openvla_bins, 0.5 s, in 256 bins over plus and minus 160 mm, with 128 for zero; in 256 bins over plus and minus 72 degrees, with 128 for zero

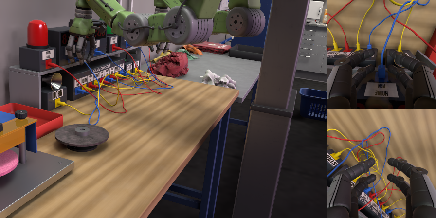R -23 -269 1660, -9 95 32, 62 30 -73, 24, tips 19 -20 147, 18 20 147, -18 19 146, -18 -20 146. L -300 -181 1336, -14 93 35, -34 28 -90, 27, tips 18 22 147, 18 -22 147, -18 -22 147, -18 22 147. Base. Camera 461, 9 -94 -32

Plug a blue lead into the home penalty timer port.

128 128 128 128 128 128 48 128 128 128 128 128 128 128 128 128 128 128 128 127 127 128 128 128 128 55 128 128 128 128 129 128 128 129 127 128 128 128 128 128 128
